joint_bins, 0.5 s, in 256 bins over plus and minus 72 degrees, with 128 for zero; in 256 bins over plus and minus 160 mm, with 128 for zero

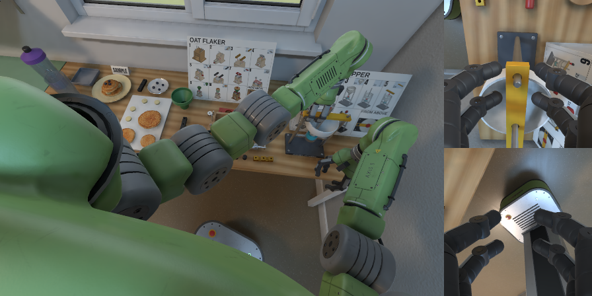R joints 4 -19 86 35 128 146 -116, 461 -197 914, -17 12 -98, -58 -82 0, 33, tips 19 -25 147, 18 24 147, -18 24 147, -18 -25 147. L joints -24 55 19 28 135 127 0, 645 -59 991, 1 0 -100, 94 35 1, 33, tips 18 24 147, 18 -25 146, -18 -25 146, -18 24 146. Torso joints 739. Base. Head 27 62. Camera 92 28 1566, 41 22 -88, 46 -89 0

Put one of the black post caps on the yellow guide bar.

128 128 128 128 128 128 128 67 128 128 128 128 128 128 128 128 128 128 128 128 128 128 133 126 124 134 124 92 128 133 128 128 124 128 128 124 128 128 132 128 128 128 128 128 128 128
